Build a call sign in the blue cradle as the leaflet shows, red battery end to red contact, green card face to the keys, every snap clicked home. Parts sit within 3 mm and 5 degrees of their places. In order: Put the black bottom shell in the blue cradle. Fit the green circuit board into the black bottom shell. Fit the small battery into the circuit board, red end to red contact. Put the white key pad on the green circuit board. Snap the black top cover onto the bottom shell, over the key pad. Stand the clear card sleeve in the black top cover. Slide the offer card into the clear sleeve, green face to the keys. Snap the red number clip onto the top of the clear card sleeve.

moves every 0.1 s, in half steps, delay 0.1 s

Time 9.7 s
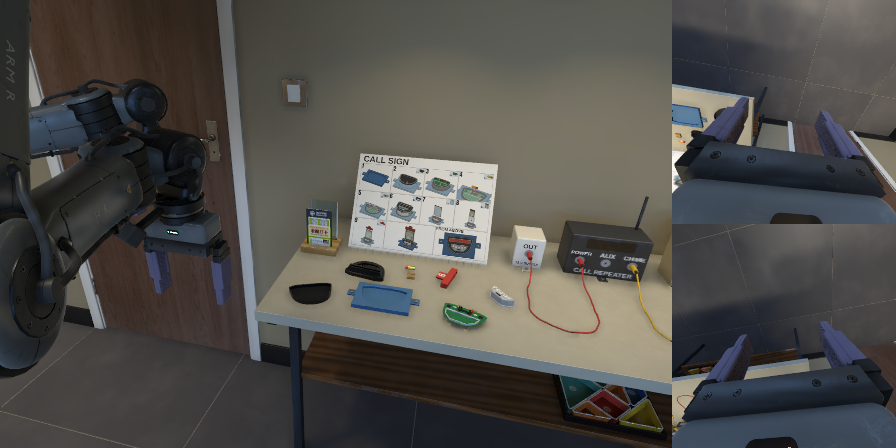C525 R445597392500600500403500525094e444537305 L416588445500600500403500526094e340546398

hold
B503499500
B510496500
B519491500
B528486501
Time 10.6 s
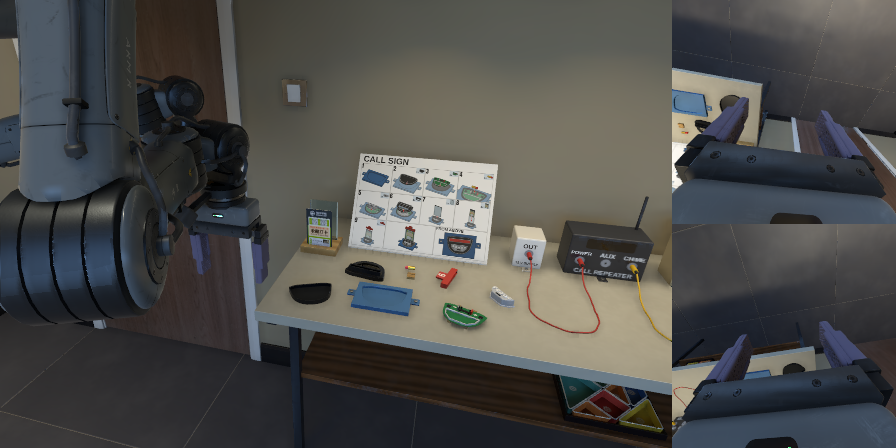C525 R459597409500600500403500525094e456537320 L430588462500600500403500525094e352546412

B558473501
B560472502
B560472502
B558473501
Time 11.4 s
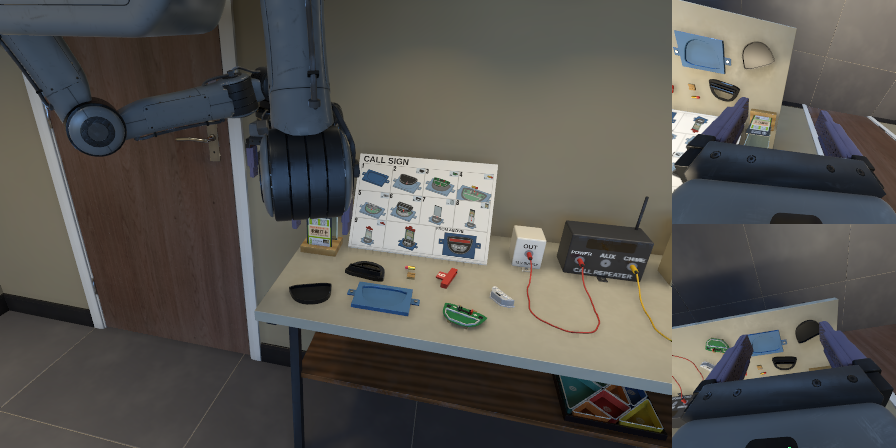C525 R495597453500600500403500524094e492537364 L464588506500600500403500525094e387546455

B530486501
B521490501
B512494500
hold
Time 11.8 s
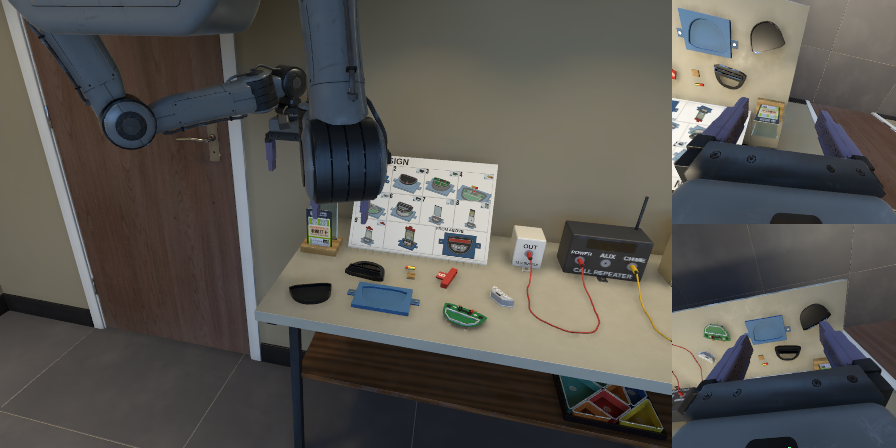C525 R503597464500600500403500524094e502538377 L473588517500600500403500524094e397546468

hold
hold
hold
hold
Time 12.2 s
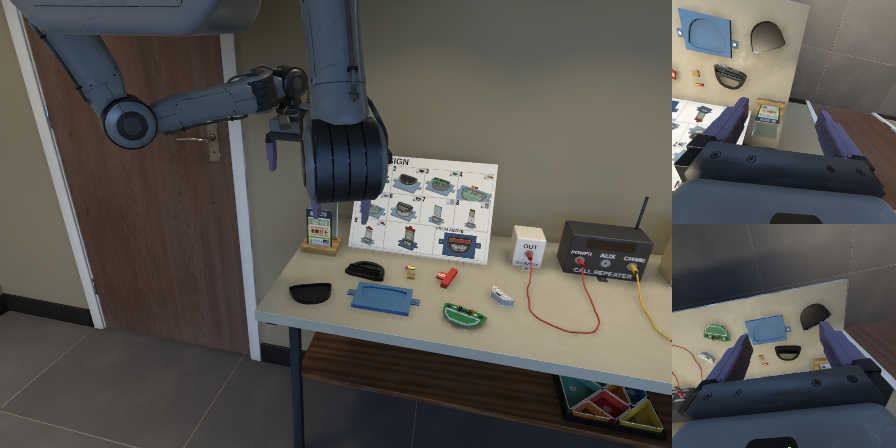C525 R503597463500600500403500524094e502537376 L473588516500600500403500525094e397546467

R495512507500486500495 L482502502
R491528513500470500500 L458504507
R484548523500452500500 L426506511500498500500
R481562531500436500500 L404510515
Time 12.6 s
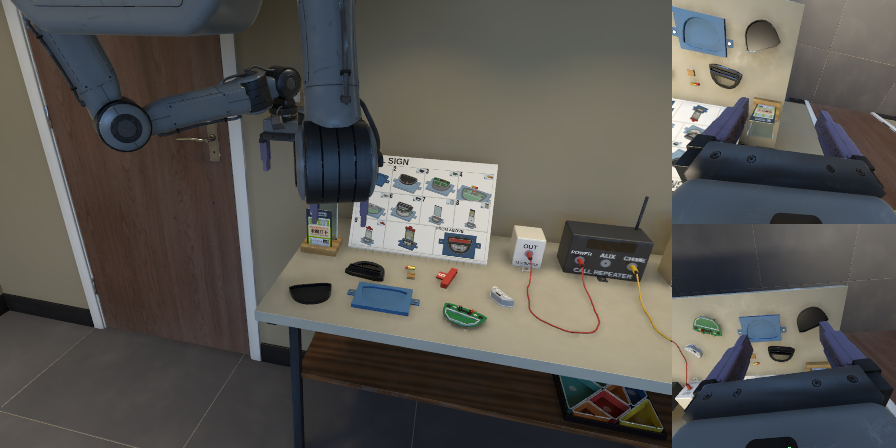C525 R502601465500600500400500508094e500539378 L466588517500600500403500524094e394547466

R477570533500428500500 L388512516500498500500
R476572534502426501500 L380512518500496500500
R477572535502424501500 L377512518
R476572537501424498500 L377510518
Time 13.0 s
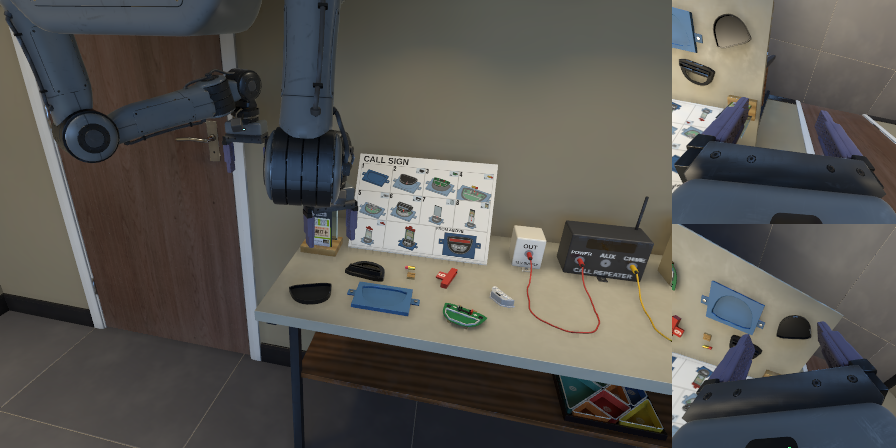C525 R497617473499600499411499455089e490542385 L441591521501600500402501522094e380551458

R477572535501424498500 L380510518500496503500
R479572534502424501500 L380512518
R477572535502424501500 L377512518500498500500
R477572535500424500500 L377512518500498500500
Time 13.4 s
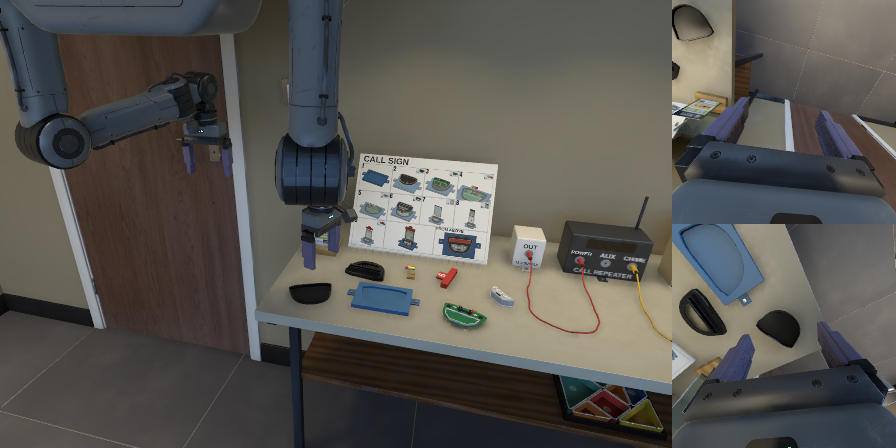C525 R491633481500600500452500412089e492546394 L414593525500600500402500520094e371551447

R479570534500426500500e528514561 L379512519502496501500
R480564532502432501500 L379510519
R483550525502448501500 L377510518499498502500
R491532516500464500500 L381512519499496502500
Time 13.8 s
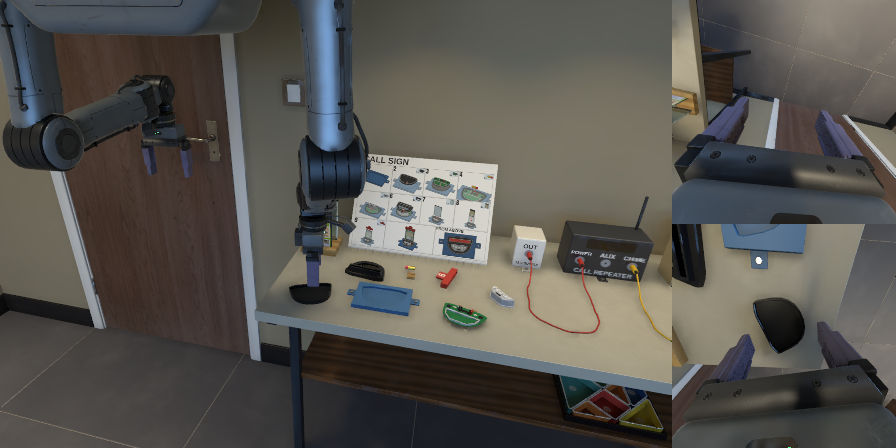C525 R487648488500600500504500400089e498550408 L386596529500600500402500518094e372550440

R496516509500482500500 L387512518
L397510518502498501500
L422508513
L451504510
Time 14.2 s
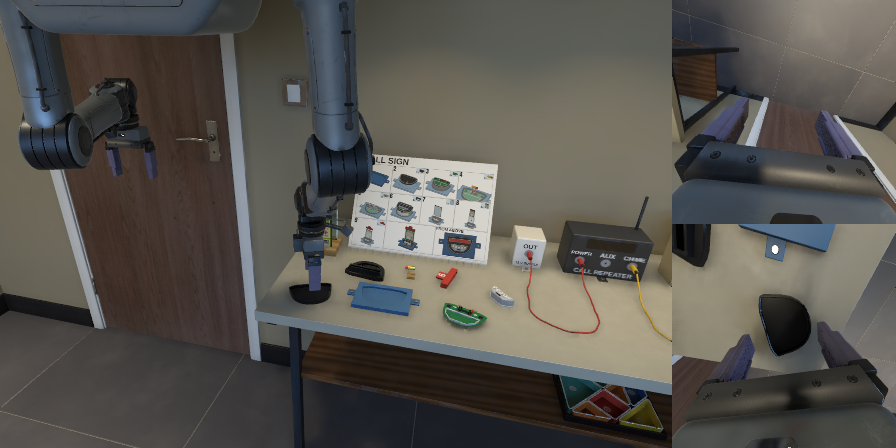C525 R486651490500600500516500401089e501550413 L362598532500600500401500516094e376550442

R500500500500500500500 L478502507
L495500504
hold
L500500500500498500500
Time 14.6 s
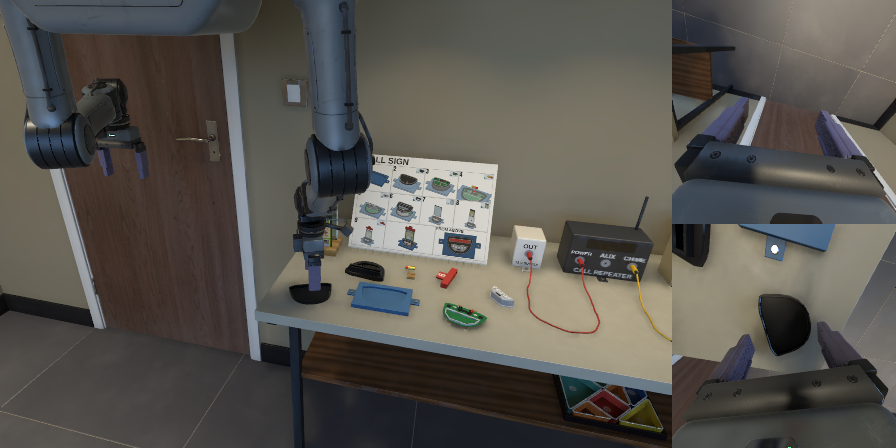C525 R486651490500600500516500401089e501550413 L358598533500600500401500516094e376551445

L500500500
hold
hold
R496512495
R494524491
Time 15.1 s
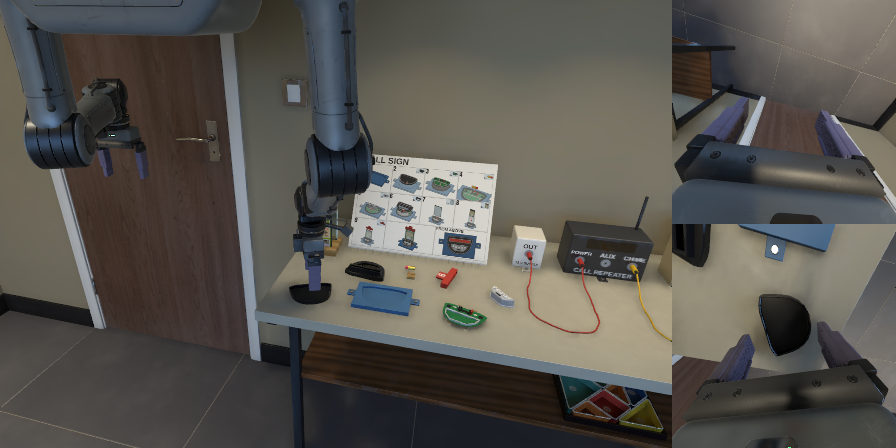C525 R486652490500600500516500401089e501550413 L358598533500600500401500515094e376551445

R495536494
R498540496
R498534499
R500522500
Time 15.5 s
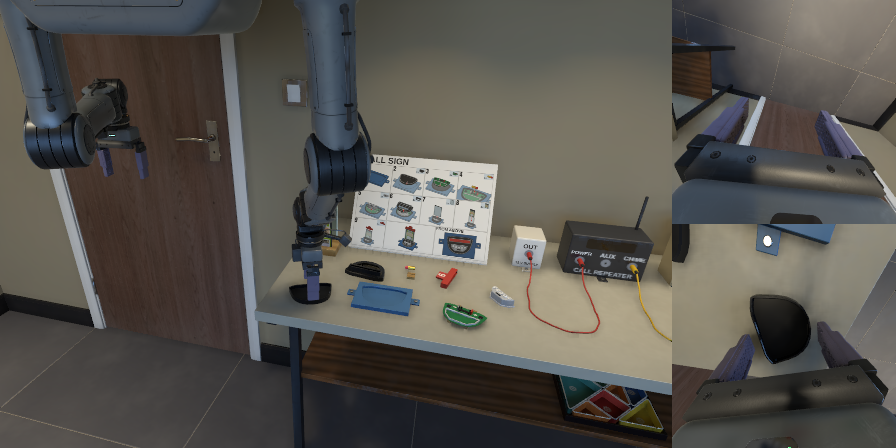C525 R485659488500600500516500401089e500551417 L358598533500600500401500515094e376551445

R500510500
hold
hold
R500500500500500500482
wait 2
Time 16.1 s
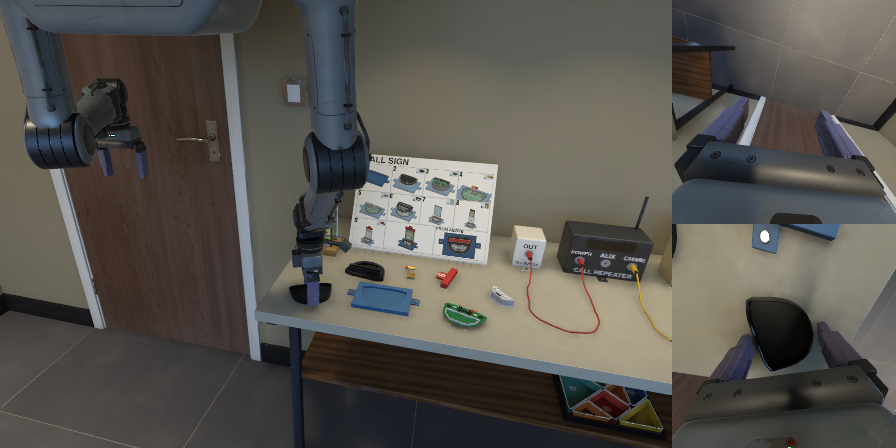C525 R485662488500600500516500401089e500551419 L358598533500600500401500515094e376551445

hold
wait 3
R499500502500500500492
hold
R500500500
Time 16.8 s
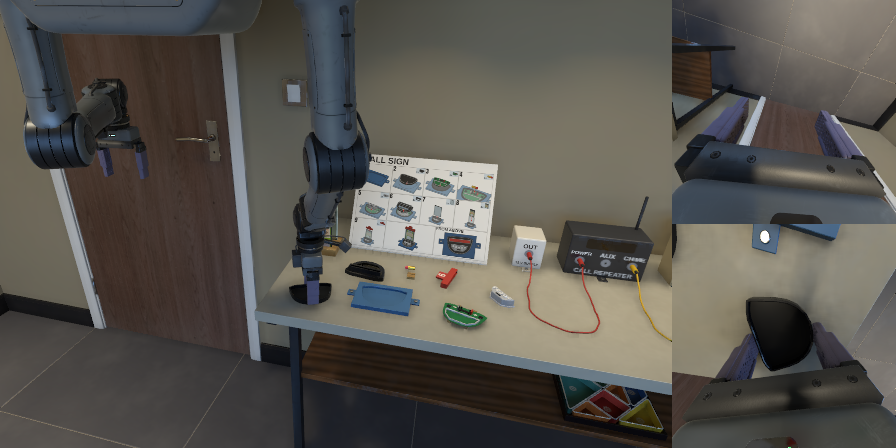C525 R485662488500600500516500401078e500551419 L358598533500600500401500515094e376551445

hold
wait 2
R500484500
R504468501500502500500
R527466497500514500500
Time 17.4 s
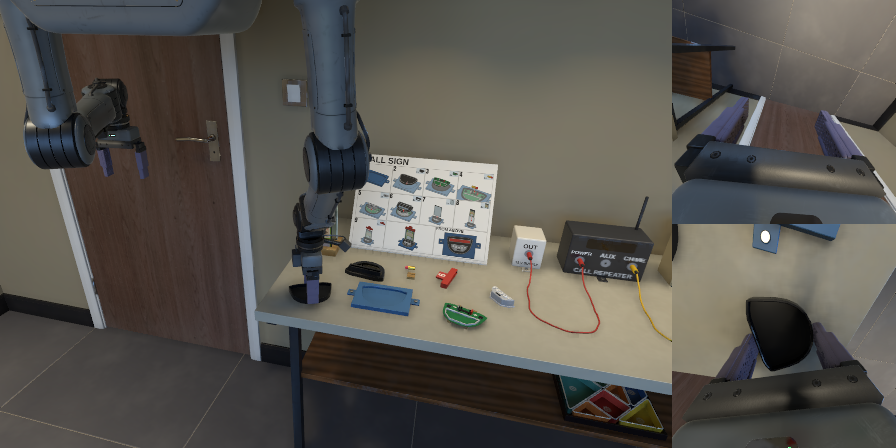C525 R485660488500600500516500401078e500551418 L358598533500600500401500515094e376551445

R553472494500530500500
R583486493500546500500e488498475
R603500492500554500500
R612506491500540500500
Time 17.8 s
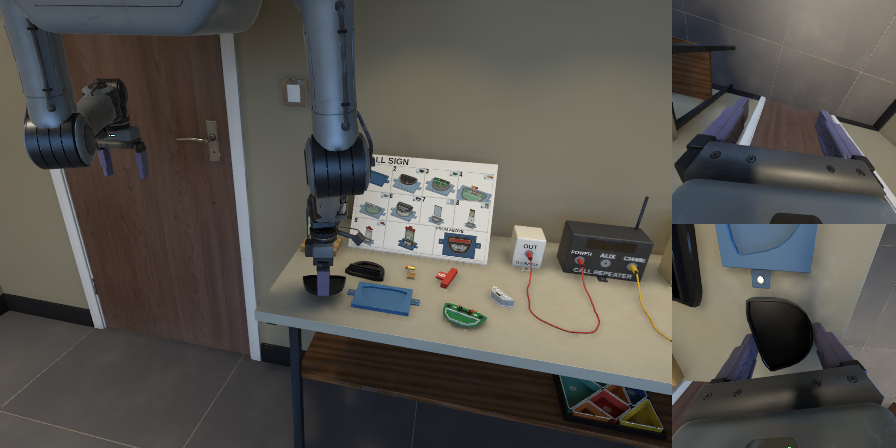C525 R496655487500600500494500400078e500550412 L358598533500600500401500515094e376551445

R613508492501518498500
R608506493501506498500
R593506493
R567504496
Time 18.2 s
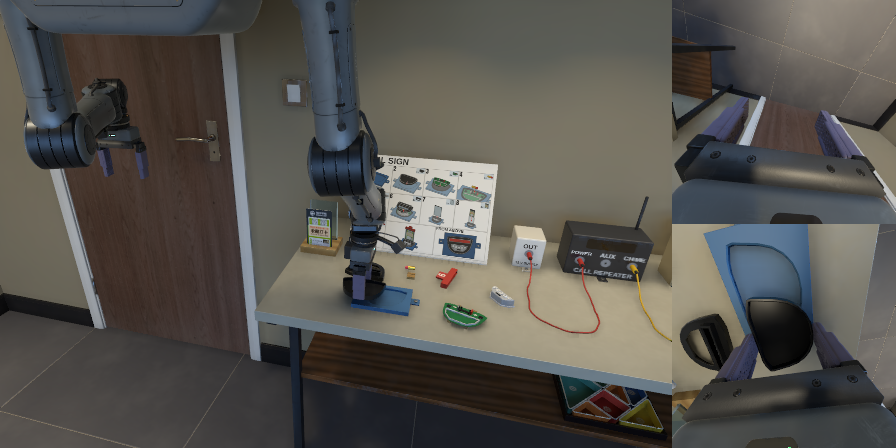C525 R520656485500600501475501403078e503550413 L358598533500600500401500515094e376551445

R544502497e509500511
R521502498e501500506
hold
hold
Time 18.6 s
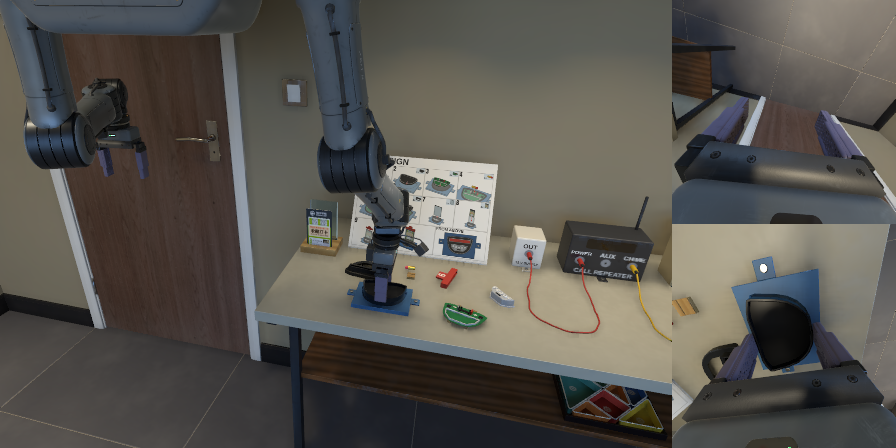C525 R531657484500600501475501403078e506550415 L358598533500600500401500515094e376551445

hold
hold
R498508499
R498518499
R500520500
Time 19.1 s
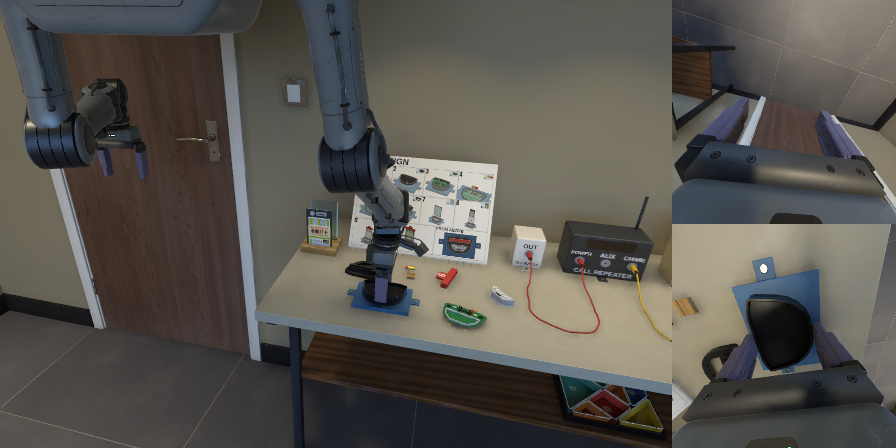C525 R531657484500600501475501403078e507550415 L358598533500600500401500515094e376551445

R500516500
R499510502
hold
hold
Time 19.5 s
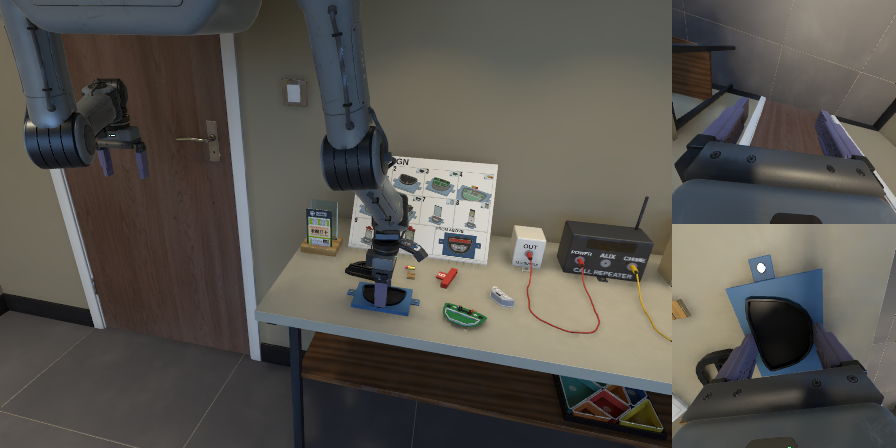C525 R531661484500600500475500403078e507550418 L358598533500600500401500515094e376551445

hold
hold
R500500500500500500500
hold
hold
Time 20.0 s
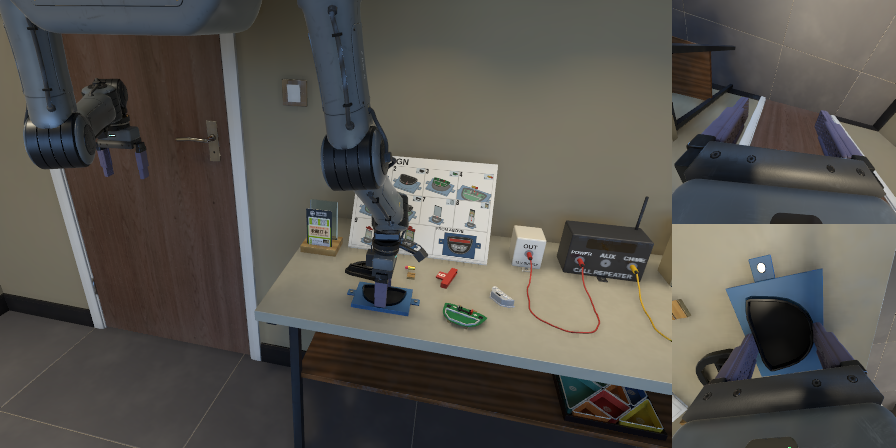C525 R531661484500600500475500403078e507550418 L358598533500600500401500515094e376551445

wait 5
R500500500500500500510
R500500500500500500508
hold
hold
hold
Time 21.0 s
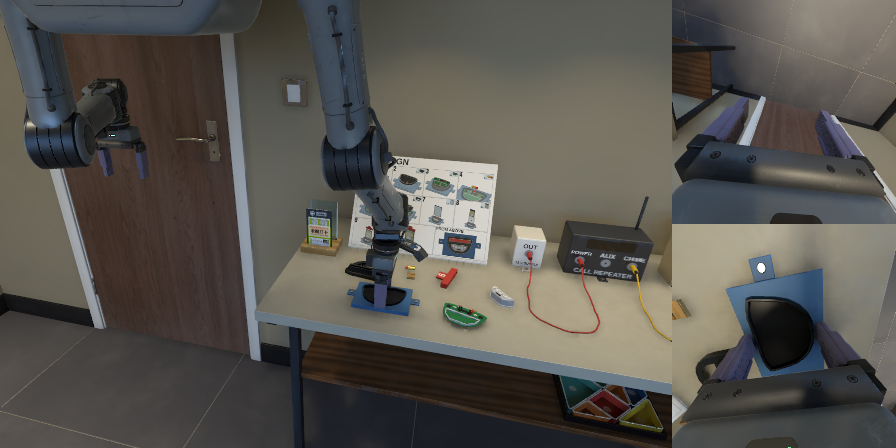C525 R531661484500600500475500403087e507550418 L358598533500600500401500515094e376551445

hold
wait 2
R498484499
R501466498500504500464
R512452496500516500500
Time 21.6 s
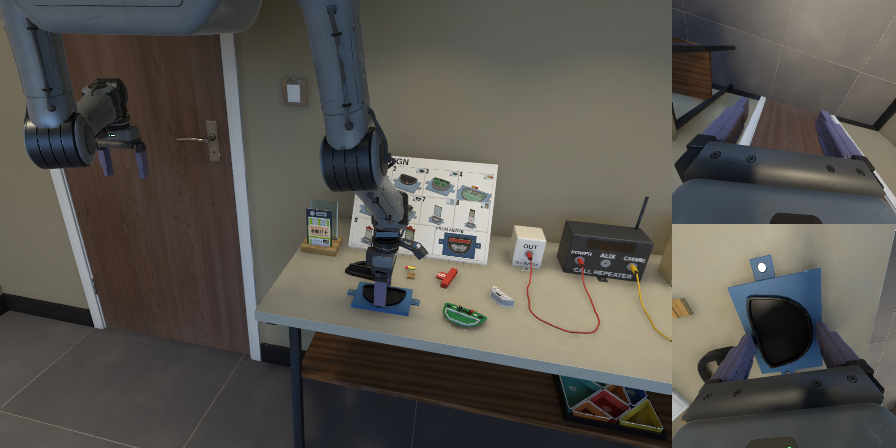C525 R531658484500600500475500403086e507550417 L358598533500600500401500515094e376551445

R527442492500530500500
R545444485500550500500
R561450479500566500500
R565454480500572500500
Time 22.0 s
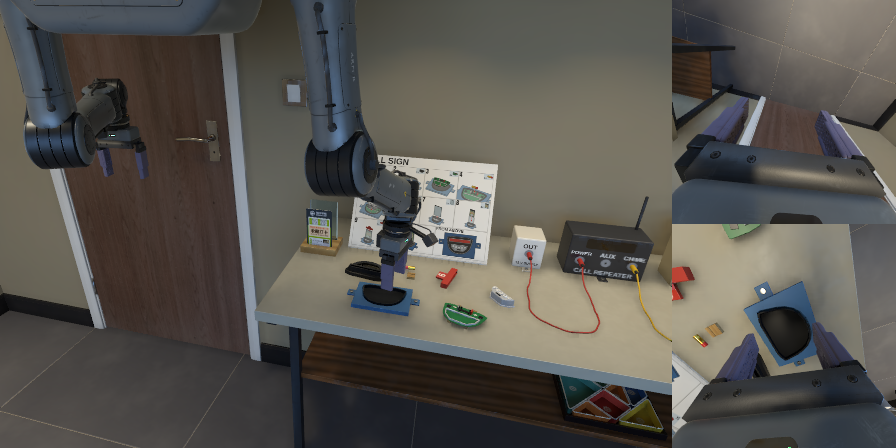C525 R539646482500600500447500415070e502550411 L358598533500600500401500515094e376551445

R565454480498574499500
R565454480498574499500
R565454480500572500500
R565454480500572500500
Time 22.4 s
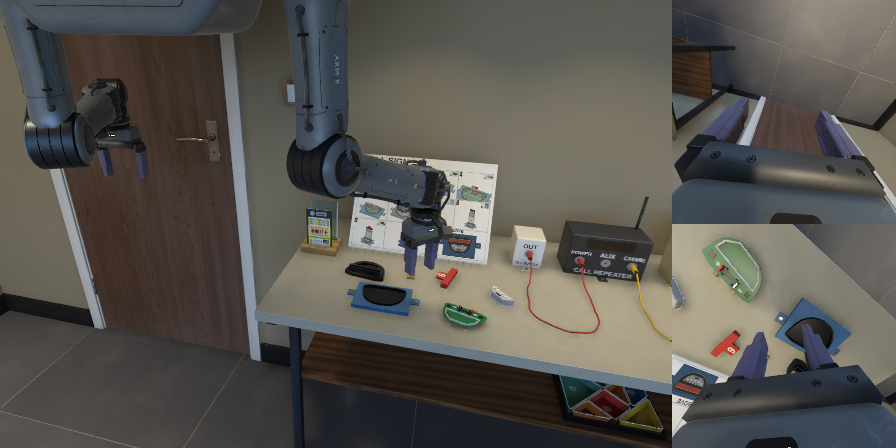C525 R553636477500600500410500457050e496551414 L358598533500600500401500515094e376551445

R565454480500572500500
R564454482500572500500
R564454482500572500500
R564454482498570499500
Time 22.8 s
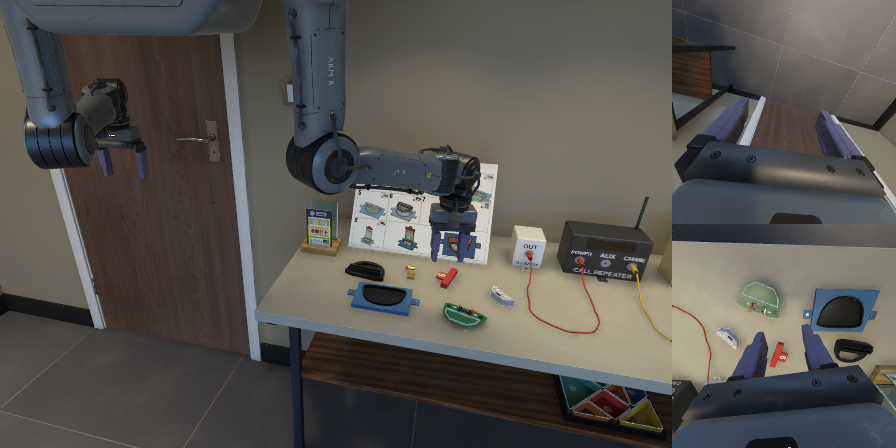C525 R569624473500600501402500518050e495551423 L358598533500600500401500515094e376551445

R560458481498566499500
R545468485500550500500
R529480491500532500500
R515490496500516500500
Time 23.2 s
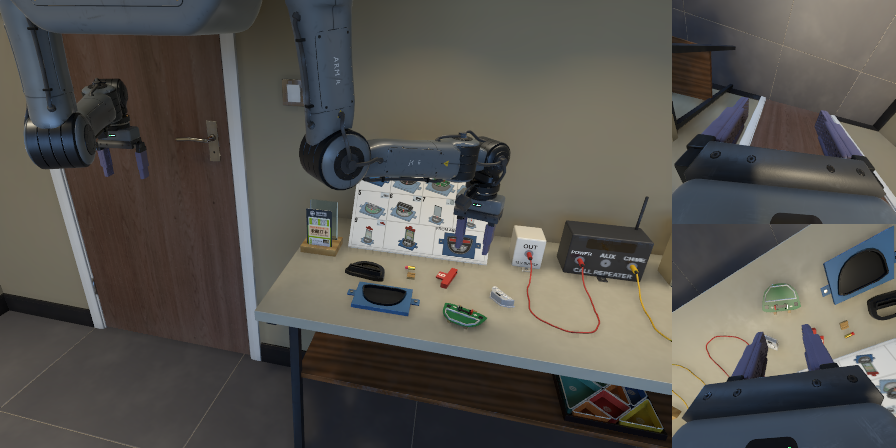C525 R579617469500600501416500555050e500551426 L358598533500600500401500515094e376551445

hold
hold
hold
hold
R500508500e502508501 L500508500e500508500
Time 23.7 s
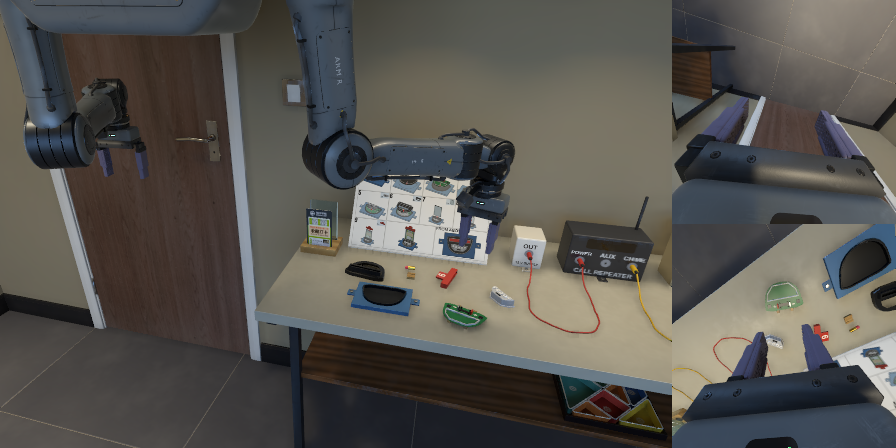C525 R580616469500600501417500556050e501551427 L358598533500600500401500515094e376551445

R500520500e502520501 L500520500e500520500
R499532502e503534500 L500532500e500534500
R500542500e502540501 L500542500e500540500
R501552498e502542501 L500552500e500542500
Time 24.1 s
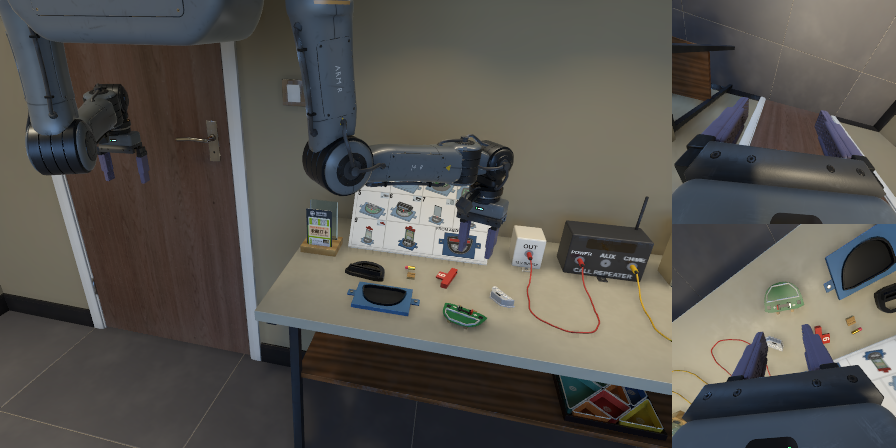C525 R580621469500600501417500556050e501555427 L358603533500600500401500515094e376555445

R499550502e502540501 L500550500e498540499
R500540500e500540500 L501540498e500540500
R500540500e500540500 L500540500e500540500
R500538500e500540500 L500538500e500540500
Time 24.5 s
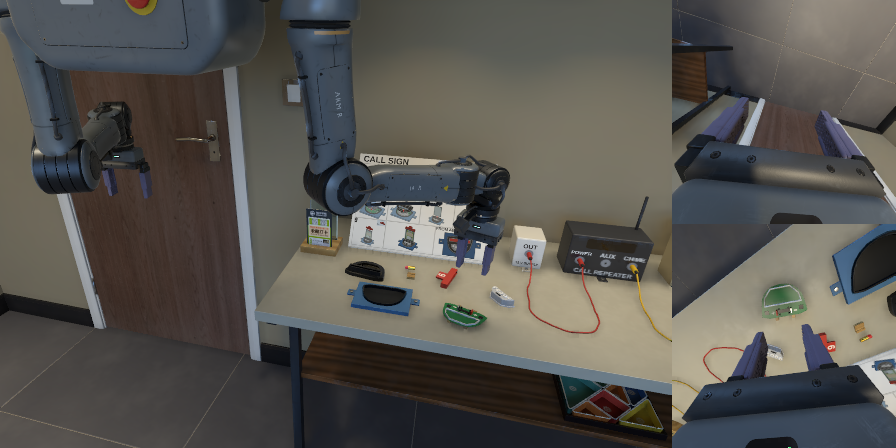C525 R580632469500600501417500556050e501566427 L358614533500600500401500515094e376566444

R500536500e500540500 L500536500e500540500
R500540500e502540501 L500540500e500540500
R500540500e502540501 L500540500e500540500
R500540500e502540501 L500540500e500540500
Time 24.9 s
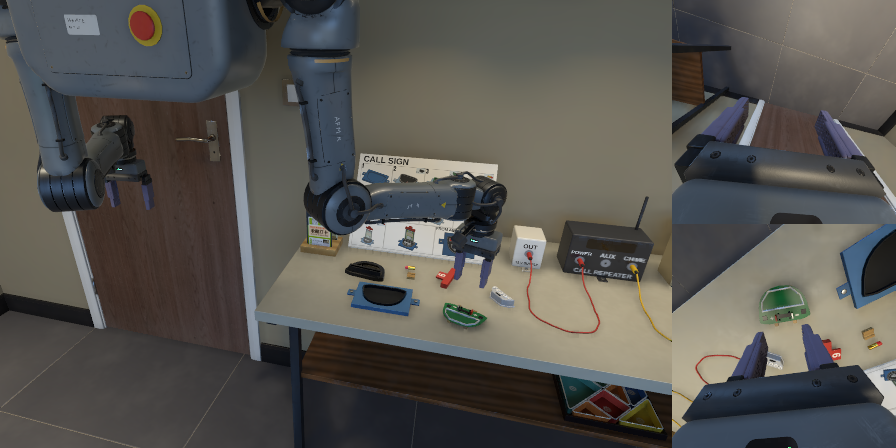C525 R580641469500600501417500556050e501575427 L358624533500600500401500515094e376575444

R500538500e500540500 L500538500e500540500
R500538500e501540498 L500538500e499540502
R500530500e501540498 L500530500e499540502
R500518500e501532498 L500518500e500532503
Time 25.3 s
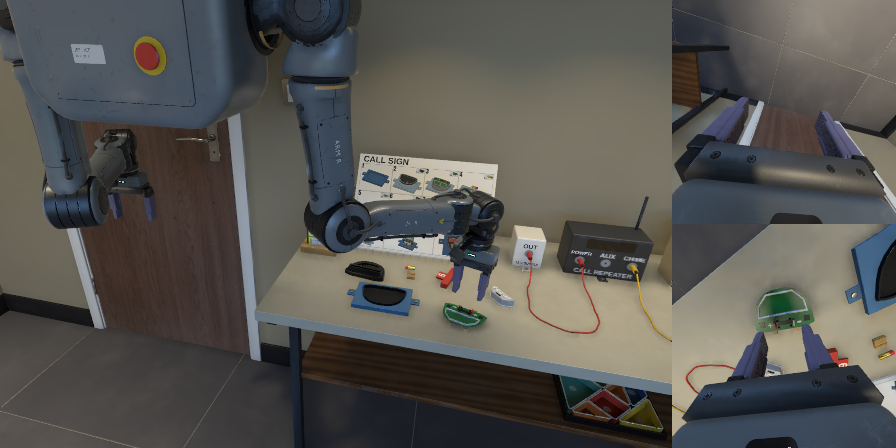C525 R580649469500600501417500556050e501582427 L358631533500600500401500515094e376582444

Re501514498
hold
hold
hold
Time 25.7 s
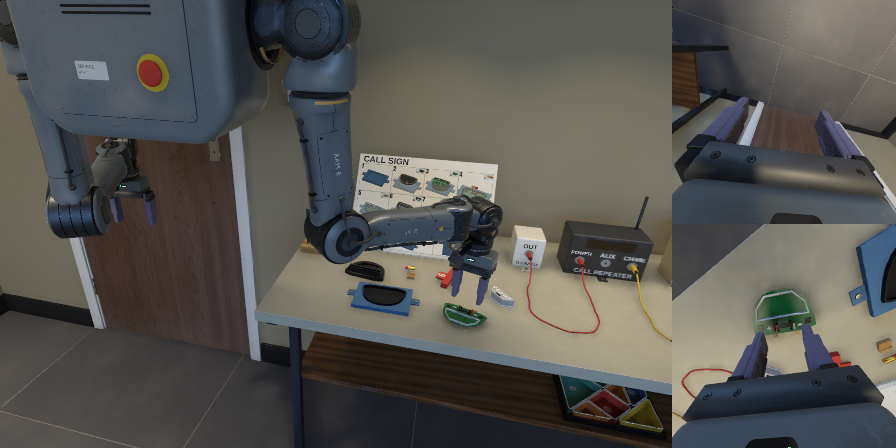C525 R580651469500600501417500556050e501586426 L358633533500600500401500515094e376586445

hold
R500522500498502499500
R499542502
R499542502
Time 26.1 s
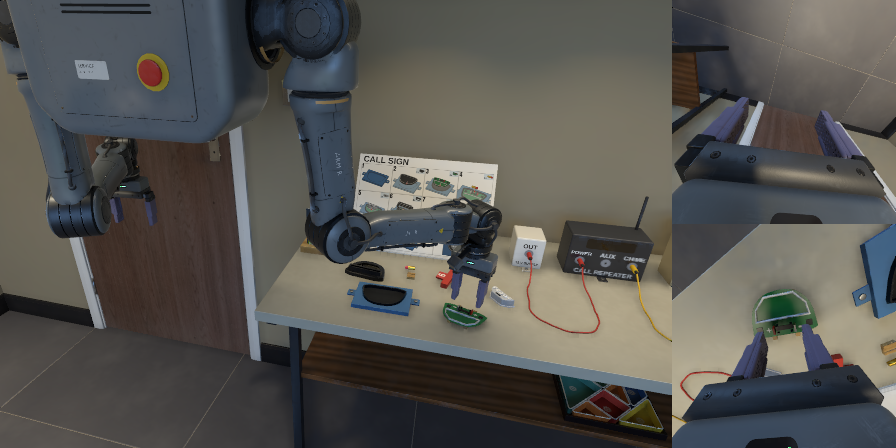C525 R580656469500600500418500557050e501585426 L358633533500600500401500515094e376586445

R500532503
R502518501500500500500
hold
hold
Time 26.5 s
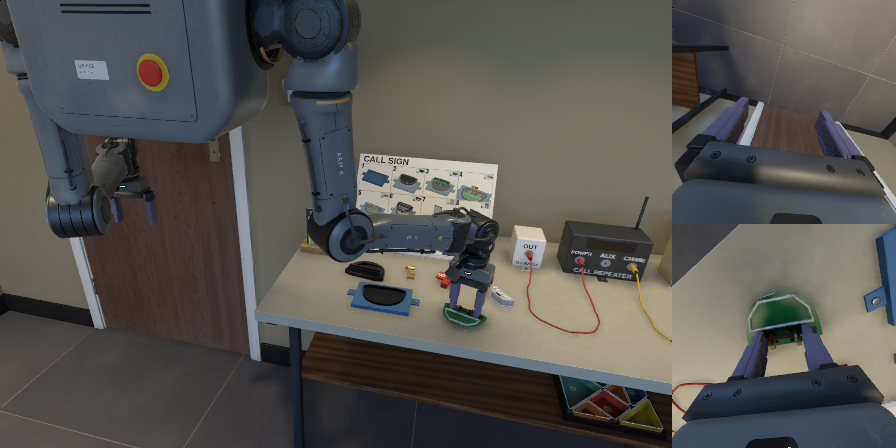C525 R580660470500600500418500557050e502585427 L358633533500600500401500515094e376586445

R498500499500500500480
hold
hold
hold
hold
